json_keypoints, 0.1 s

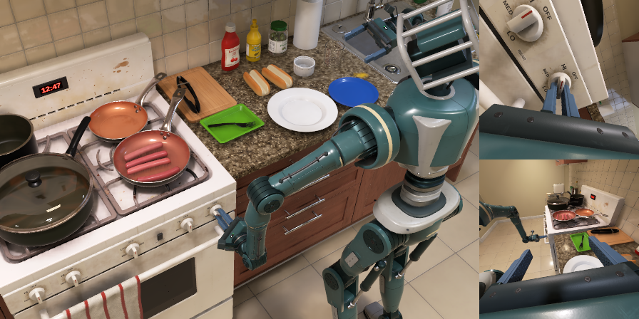R 395 -58 1264, 14 94 -31, 98 -9 16, 110. L 324 524 845, 100 0 1, -1 -63 77, 11. Camera -716 1143 2272, 60 -40 -69, -54 -84 2
{"right": {"points": [378.1, -170.3, 1301.1, 330.9, -51.5, 1253.4, 458.7, -63.5, 1274.1]}, "left": {"points": [203.9, 524.4, 844.1, 323.8, 514.6, 857.0, 324.0, 534.1, 833.0]}}

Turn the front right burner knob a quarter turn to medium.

{"right": {"points": [378.6, -168.9, 1301.1, 331.4, -50.1, 1253.2, 459.1, -62.1, 1273.9]}, "left": {"points": [204.0, 529.4, 842.4, 323.9, 525.9, 852.6, 324.0, 531.4, 833.4]}}
